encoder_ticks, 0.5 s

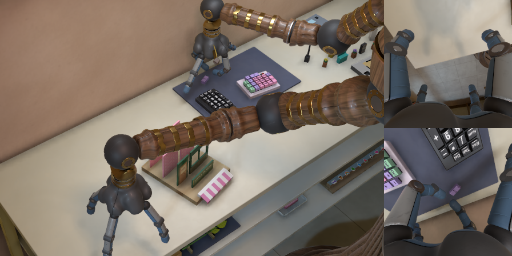R joints 44 32 -48 70 21 -93 14, 698 -428 53, -2 -4 -100, 97 -24 -1, 18, tips 0 -19 162, 146 0 157, 0 19 163, -146 0 158. L joints -43 45 87 98 -45 -98 39, 630 358 157, 0 0 -100, 0 -100 0, 195, tips 0 110 179, 110 0 179, 0 -110 179, -110 0 179. Torso joints 532. Base. Camera 151 1156 1469, 25 -65 -72, -92 -39 3
2553,2407,1502,2843,2283,990,2206,18,0,-19,162,146,0,157,0,19,163,-146,0,158,1564,2560,3036,3163,1532,937,2493,195,0,110,179,110,0,179,0,-110,179,-110,0,179,532,0,0,2048

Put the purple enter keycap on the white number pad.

2543,2429,1492,2806,2326,1027,2099,18,0,-19,163,146,0,157,0,19,163,-146,0,158,1564,2560,3036,3164,1531,936,2492,195,0,110,179,110,0,179,0,-110,179,-110,0,179,531,0,0,2048
